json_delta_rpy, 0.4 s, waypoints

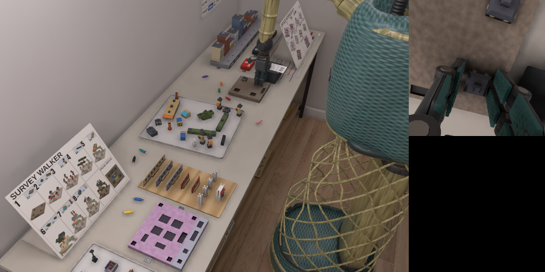R 527 -516 42, 0 0 -100, -14 -99 0, 40. Base. Camera 292 1290 1188, 23 -72 -66, -95 -30 1

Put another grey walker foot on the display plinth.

{"arm": {"position": {"x": 24.9, "y": 30.1, "z": 40.2}, "rotation": {"roll": 0.1, "pitch": -0.1, "yaw": -3.1}}, "base": {"forward": 0.2, "left": 0.0, "turn_left": 0.0}}
